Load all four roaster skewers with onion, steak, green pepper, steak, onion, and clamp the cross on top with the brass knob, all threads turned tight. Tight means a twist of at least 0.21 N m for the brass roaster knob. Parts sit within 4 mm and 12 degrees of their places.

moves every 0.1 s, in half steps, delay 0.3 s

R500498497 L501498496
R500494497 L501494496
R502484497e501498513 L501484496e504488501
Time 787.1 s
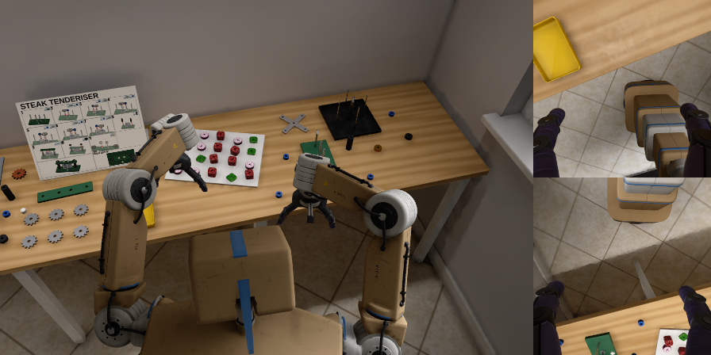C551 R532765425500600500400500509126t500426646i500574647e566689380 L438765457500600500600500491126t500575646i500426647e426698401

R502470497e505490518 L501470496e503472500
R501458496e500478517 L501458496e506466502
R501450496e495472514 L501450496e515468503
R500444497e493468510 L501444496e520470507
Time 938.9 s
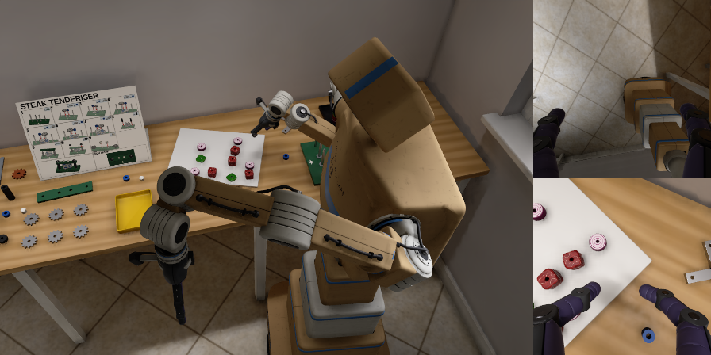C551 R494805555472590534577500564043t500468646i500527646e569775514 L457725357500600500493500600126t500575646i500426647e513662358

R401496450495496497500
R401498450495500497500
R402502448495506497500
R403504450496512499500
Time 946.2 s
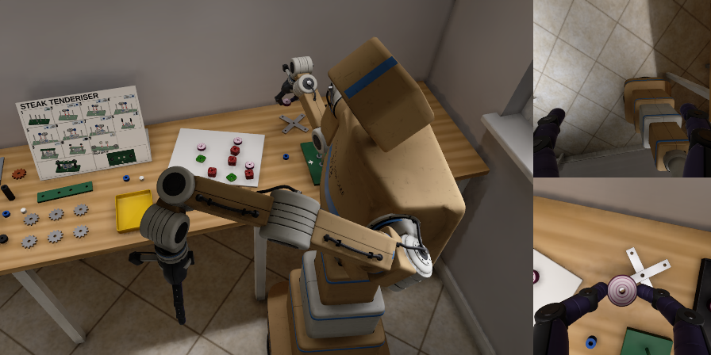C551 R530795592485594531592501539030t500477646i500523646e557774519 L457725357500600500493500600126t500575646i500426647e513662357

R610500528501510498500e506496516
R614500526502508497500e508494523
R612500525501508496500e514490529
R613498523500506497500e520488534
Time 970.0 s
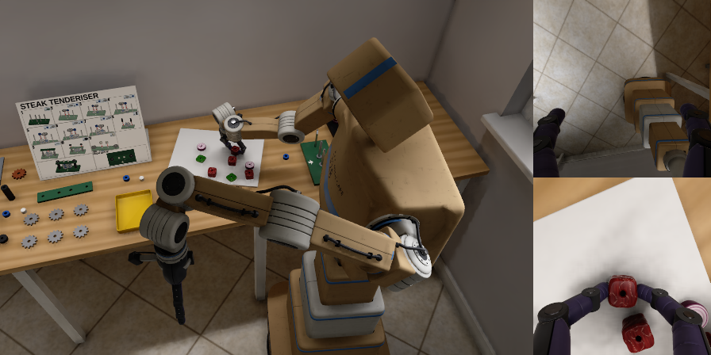C551 R473825553512597520586500449026t500479646i500522646e526764521 L457725357500600500492500600126t500575646i500426647e513662357

R538442544500472500500
R544458553498466499500
R548470558498464499500
R551476563500462500500
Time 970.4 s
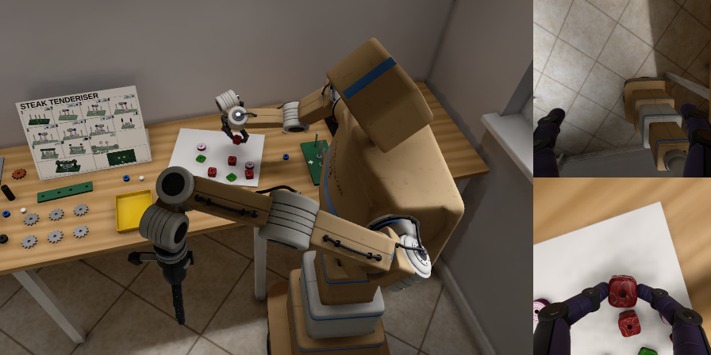C551 R476813558509597521591501458026t500479646i500522646e530762530 L457725357500600500493500600126t500575646i500426647e513662357

R559480566501464498500
R567482571501466498500
R573484573501470498500
R577488568501476498500
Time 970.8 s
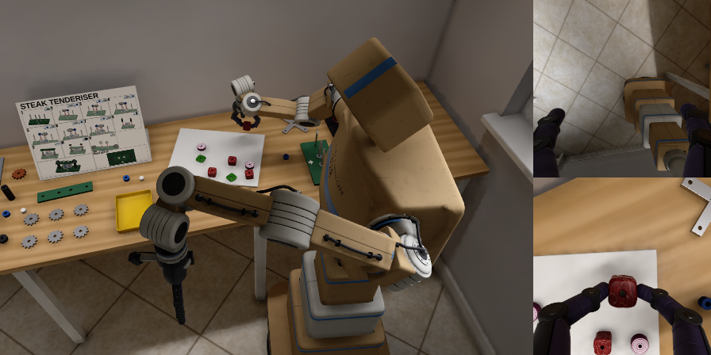C551 R488807573502597522599500487026t500479646i500522646e544763539 L457725357500600500493500600126t500575646i500426647e513662357

R581492566501482498500
R582494564503488500500
R584494561503490500500
R589490557501492498500
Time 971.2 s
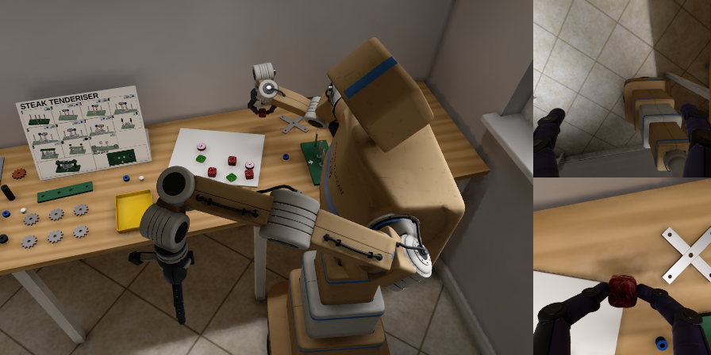C551 R504805589498598522600500506026t500479646i500522646e553765539 L457725357500600500492500600126t500575646i500426647e513662357

R593486553501494498500
R595484549501496498500
R595480542
R596478538
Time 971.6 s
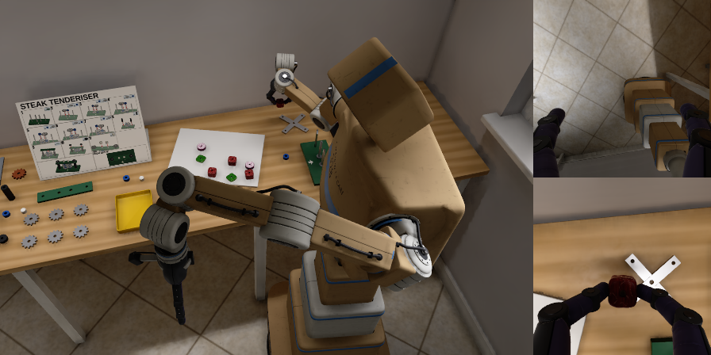C551 R521803601497597522599501512026t500479646i500522646e557766538 L457725357500600500493500600126t500575646i500426647e513662357

R596476533501498498500
R600476528501496498500
R602478525500494500500
R604482522500490500500
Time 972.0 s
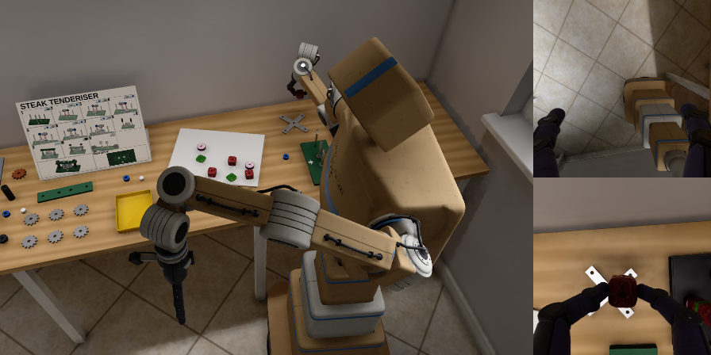C551 R544799611496597522599501515026t500479646i500522646e564764541 L457725357500600500492500600126t500575646i500426647e513662357

R605486517501488498500
R605490514500486497500
R602492511500484497500
R594494509501482498500
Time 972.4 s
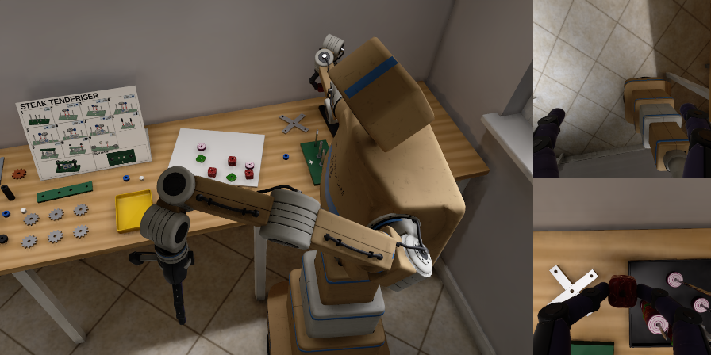C551 R566796616494597522598501522026t500479646i500522646e568762543 L457725357500600500492500600126t500575646i500426647e513662357

R579496506501484498500
R557496503501488498500
R532496500
hold
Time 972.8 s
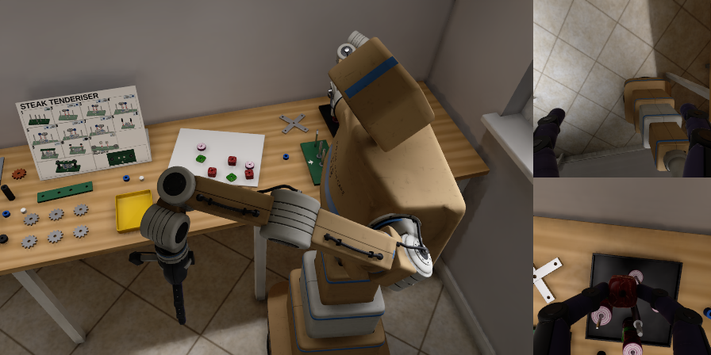C551 R586795619491597521594501534026t500479646i500522646e572759547 L458725357500600500492500600126t500575646i500426647e513662358

hold
hold
R504500501
R506504502
